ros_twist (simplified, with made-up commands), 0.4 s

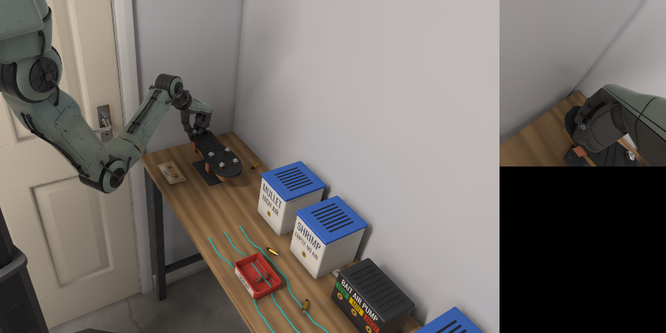R 685 104 120, 1 0 -100, 99 -10 1, 10, tips 20 42 148, 31 70 150, 8 71 150, -14 52 68. Base. Camera -297 -788 1014, 66 43 -62, 60 -79 9

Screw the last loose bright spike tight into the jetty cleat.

twist: {linear: {x: 0.000, y: 0.000, z: 0.008}, angular: {x: 0.00, y: 0.01, z: 0.10}}
gripper: {position: 0.012}
thumb: {thumb_x: 0.000, thumb_y: -0.020, thumb_z: 0.007}
index: {index_x: 0.003, index_y: 0.014, index_z: 0.004}
middle: {middle_x: 0.000, middle_y: 0.014, middle_z: 0.004}
ring: {ring_x: 0.000, ring_y: 0.000, ring_z: 0.000}
cmd_vel: {linear: {x: 0.000, y: 0.000}, angular: {z: 0.000}}
